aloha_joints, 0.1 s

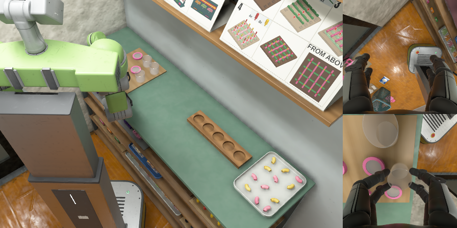R joints -20 0 59 45 133 131 21, 521 -34 59, 0 0 -100, -67 74 0, 41, tips 19 -28 146, 18 28 146, -18 28 146, -18 -28 146. L joints 36 -39 63 90 64 -152 118, 316 370 66, 0 0 -100, 0 -100 0, 126, tips 18 74 147, 18 -74 147, -18 -74 147, -18 74 147. Torso joints 728. Base. Camera -760 -451 1333, 63 3 -78, 3 -100 -1
[0.631, -0.673, 1.101, 1.571, 1.115, -2.661, 2.055, 1.00, 0.018, 0.074, 0.147, 0.018, -0.074, 0.147, -0.018, -0.074, 0.147, -0.018, 0.074, 0.147, -0.353, 0.004, 1.035, 0.779, 2.313, 2.286, 0.361, 0.32, 0.019, -0.028, 0.146, 0.018, 0.028, 0.146, -0.018, 0.028, 0.146, -0.018, -0.028, 0.146, 0.728, 0.000, 0.000, 0.000]

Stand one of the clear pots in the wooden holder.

[0.629, -0.671, 1.102, 1.568, 1.115, -2.662, 2.057, 1.00, 0.018, 0.074, 0.147, 0.018, -0.074, 0.147, -0.018, -0.074, 0.147, -0.018, 0.074, 0.147, -0.352, 0.004, 1.027, 0.781, 2.318, 2.278, 0.365, 0.19, 0.019, -0.018, 0.143, 0.018, 0.012, 0.142, -0.018, 0.013, 0.142, -0.018, -0.013, 0.142, 0.727, 0.000, 0.000, 0.000]
